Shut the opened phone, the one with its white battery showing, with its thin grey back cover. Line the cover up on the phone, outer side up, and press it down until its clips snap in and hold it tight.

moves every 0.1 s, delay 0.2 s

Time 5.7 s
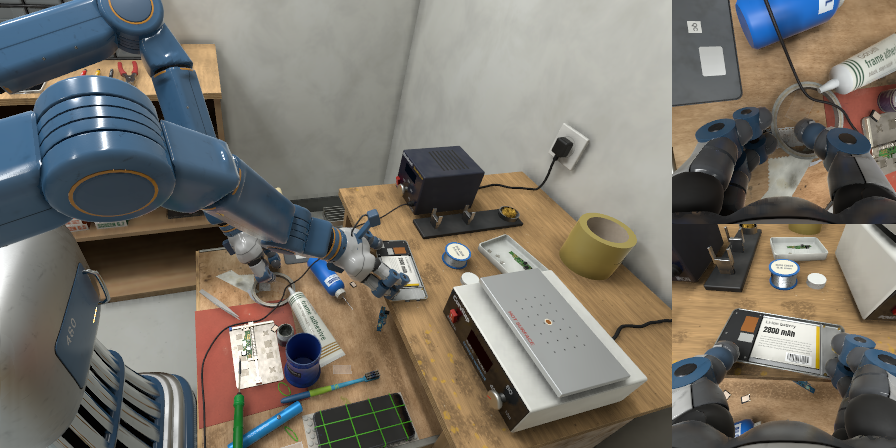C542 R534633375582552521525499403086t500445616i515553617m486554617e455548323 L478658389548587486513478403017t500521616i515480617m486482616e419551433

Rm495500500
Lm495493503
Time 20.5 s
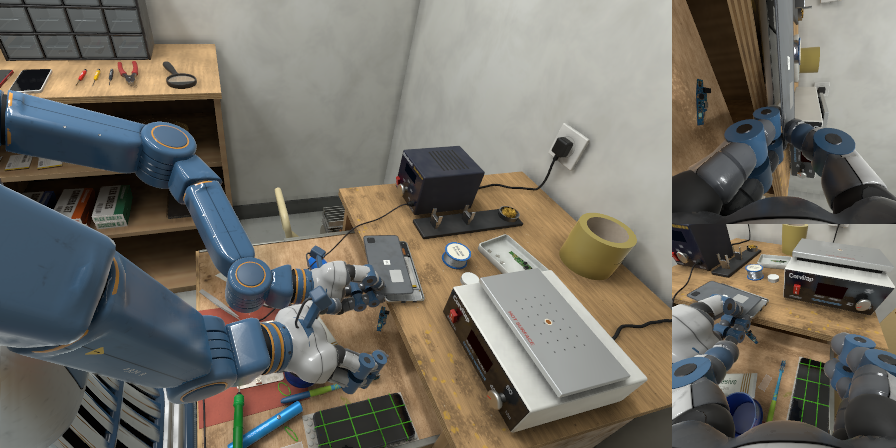C542 R515621327579542544548500412086t500445616i515553617m484553617e449528280 L528635361597517517517402503000t500511615i515492620m485493619e429604409

hold
hold
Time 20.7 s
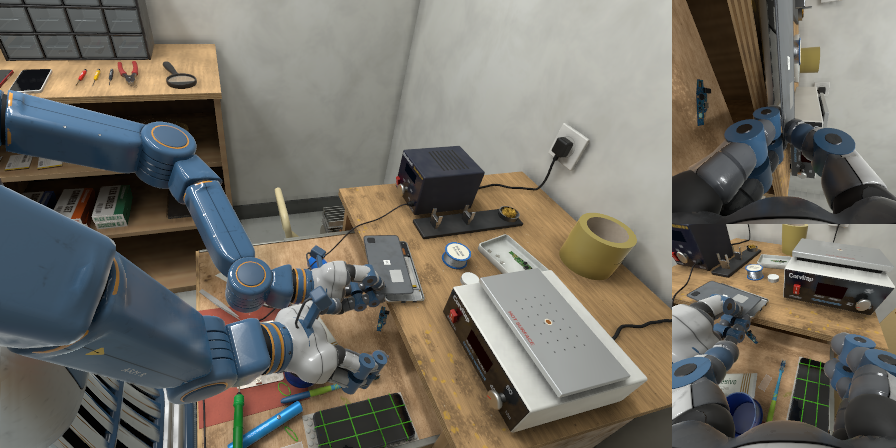C542 R515621327579542544548500412086t500445616i515553617m484553617e449528280 L529635361597518517517402503000t500511615i515492620m485493619e429604409

L500502499
L500505498e502497497
L499507498e503495497
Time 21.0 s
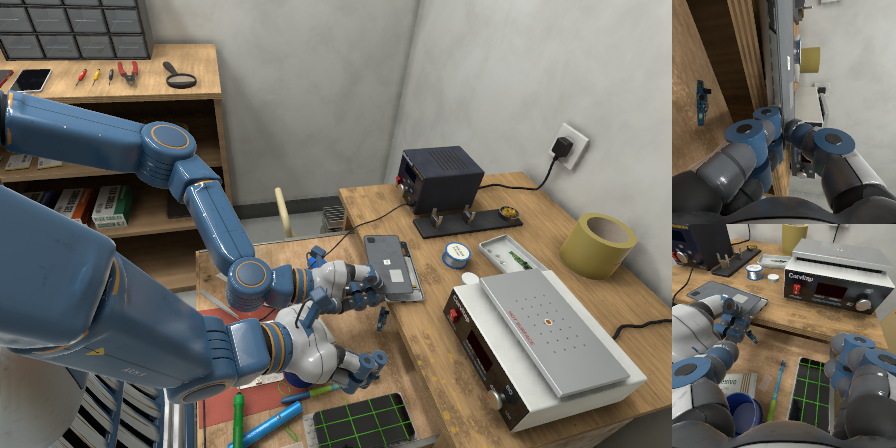C542 R515621327579542544548500412086t500445616i515553617m484553617e449528280 L529636361597518517517402503000t500511615i515492620m485493619e429604409

L499506499t500494496i500506497m500505498e503495497
Lt500498499i500502499m500502499
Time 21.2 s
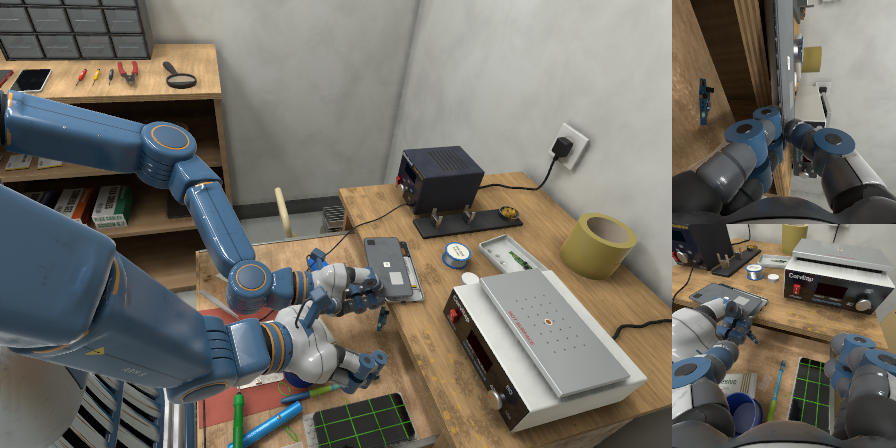C542 R515621327579542544548500412086t500445616i515553617m484553617e449528280 L529638361597517517517402503000t500511615i515492620m485493619e430603408

L500500500t500501500i500499500m500499500
Lt500501500i500497498m500498498
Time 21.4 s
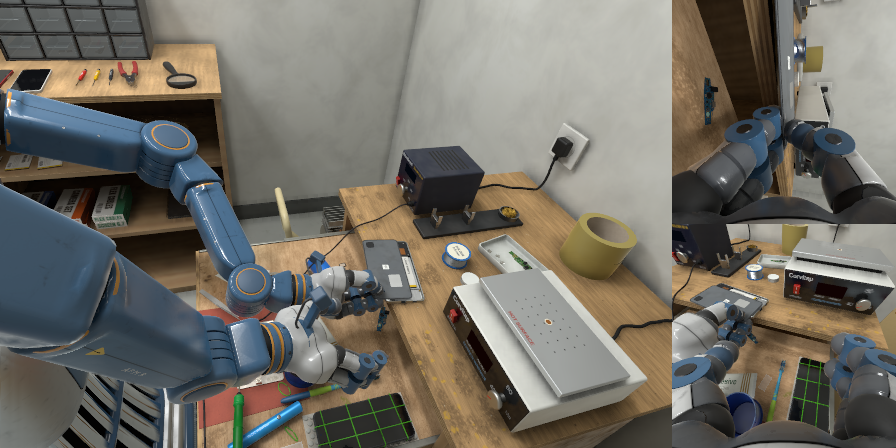C542 R515621327579542544548500412086t500445616i515553617m484553617e449528280 L528638360597517517517402503000t500511615i515492620m485493619e430603408

Lt500502500i500497497m500499496
Li500494499m500496498
